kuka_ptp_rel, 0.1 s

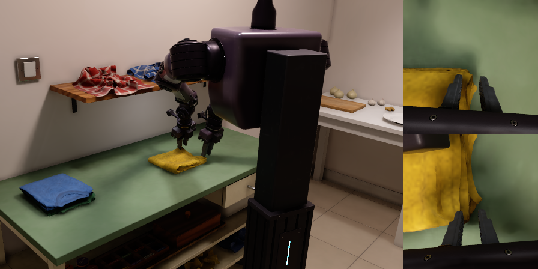R joints 67 29 -96 82 -56 -24 116, 526 -93 823, 23 9 -97, 34 -94 -1, 22. L joints 73 -9 -119 33 -40 -2 -19, 661 -40 821, 39 -14 -91, 29 -92 26, 25. Torso joints 809. Base. Camera -940 717 1492, 83 -45 -33, -46 -89 4

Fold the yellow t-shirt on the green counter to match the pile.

R: PTP_REL {A1 0.18, A2 0.52, A3 0.17, A4 1.40, A5 -0.21, A6 -0.88, A7 0.64}
L: PTP_REL {A1 0.79, A2 0.95, A3 0.40, A4 1.95, A5 -0.41, A6 -0.63, A7 0.40}
